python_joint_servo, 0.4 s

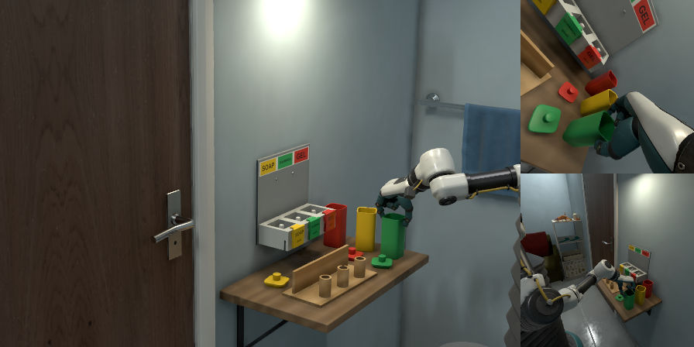R joints -20 42 105 -8 -63 52, 350 -521 107, -5 -34 -94, 85 -51 14, 33, tips 15 14 124, 15 80 126, 6 43 74, -10 40 66, -22 39 60. Torso joints 452. Base. Camera 523 1442 753, 9 -96 -26, -100 -9 1
arm.servo_j([-0.349, 0.737, 1.839, -0.137, -1.103, 0.902])
arm.gripper.move(0.033)
arm.move_thumb(0.015, 0.014, 0.124)
arm.move_index(0.015, 0.080, 0.126)
arm.move_middle(0.006, 0.043, 0.074)
arm.move_ring(-0.010, 0.040, 0.066)
arm.move_little(-0.022, 0.039, 0.060)
torso.move(0.452)
base.move(0.000, 0.000, 0.000)

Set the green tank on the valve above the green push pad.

arm.servo_j([-0.355, 0.744, 1.847, -0.134, -1.106, 0.909])
arm.gripper.move(0.016)
arm.move_thumb(0.016, 0.025, 0.123)
arm.move_index(0.016, 0.068, 0.125)
arm.move_middle(0.006, 0.043, 0.071)
arm.move_ring(-0.010, 0.040, 0.063)
arm.move_little(-0.021, 0.039, 0.057)
